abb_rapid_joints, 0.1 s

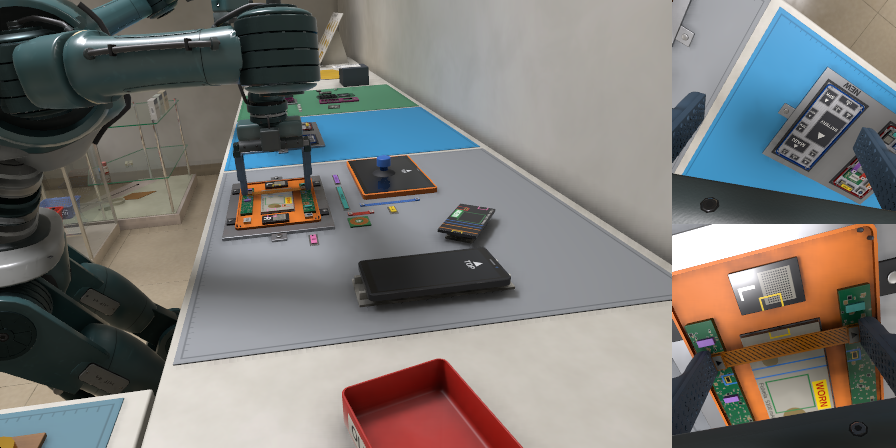R joints 94 42 -101 121 -92 81 9, 371 -136 877, 0 1 -100, 94 -35 -1, 105. L joints 110 34 -83 104 -69 103 -106, 402 111 1078, 0 0 -100, 0 100 0, 110. Torso joints 345. Base. Camera 98 -934 1179, 40 82 -42, 89 -46 -6
T_ROB_R: MoveAbsJ [93.7,42.3,-101.2,120.8,-91.9,80.8,8.9], vmax, fine, tool0;
T_ROB_R: g_MoveTo 105.2;
T_ROB_L: MoveAbsJ [109.6,33.9,-83.2,104.3,-69.4,102.7,-106.2], vmax, fine, tool0;
T_ROB_L: g_MoveTo 110.0;
Set_torso [345.2];
Set_base [0.0,0.0,0.0];

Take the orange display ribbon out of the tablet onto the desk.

T_ROB_R: MoveAbsJ [94.3,42.4,-100.7,120.9,-91.0,81.4,8.8], vmax, fine, tool0;
T_ROB_R: g_MoveTo 97.0;
Set_base [-0.2,0.0,0.0];
